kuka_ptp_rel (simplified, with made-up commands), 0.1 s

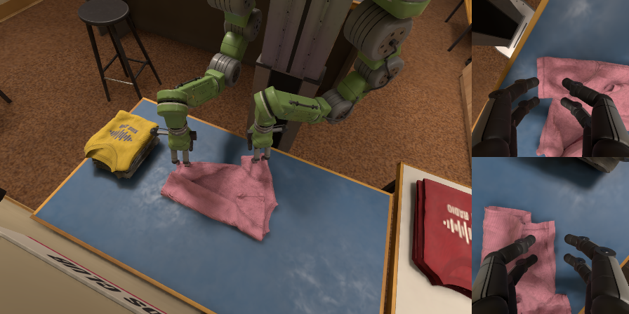R joints 4 -36 72 77 120 148 -85, 405 -218 892, 1 0 -100, -93 -37 -1, 45, tips 19 -31 147, 18 31 147, -18 31 147, -18 -31 147. L joints -43 -38 57 100 105 165 3, 280 14 891, 1 0 -100, 82 57 1, 35, tips 18 26 147, 18 -26 147, -18 -26 147, -18 26 147. Torso joints 723. Base. Camera 763 94 1615, -51 -17 -85, -40 91 6

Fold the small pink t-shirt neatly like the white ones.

R: PTP_REL {A1 -0.10, A2 0.33, A3 -0.64, A4 -0.09, A5 0.16, A6 -0.41, A7 0.37}
R: GRIP(42.6)
R: SET_thumb({thumb_x 0.0, thumb_y 2.1, thumb_z 0.0})
R: SET_index({index_x 0.0, index_y -2.2, index_z 0.0})
R: SET_middle({middle_x 0.0, middle_y -2.2, middle_z 0.0})
R: SET_ring({ring_x 0.0, ring_y 2.2, ring_z 0.0})
L: PTP_REL {A1 0.19, A2 0.66, A3 -1.53, A4 0.72, A5 0.61, A6 -0.64, A7 0.42}
L: GRIP(35.6)
